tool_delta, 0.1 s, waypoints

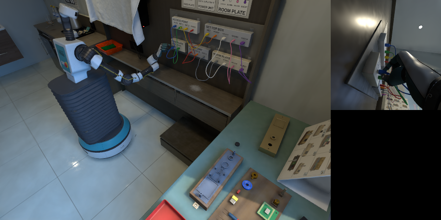R 6 645 1450, 98 -7 -19, -9 -99 -12, 0, tips 14 37 124, 16 57 125, 7 45 63, -10 43 57, -22 42 51. Base. Camera 1643, -5 68 73, 100 7 0

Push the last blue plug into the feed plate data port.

R508493506500501500500t505534482i508464478m500500499r500500499l501499500 B500500500
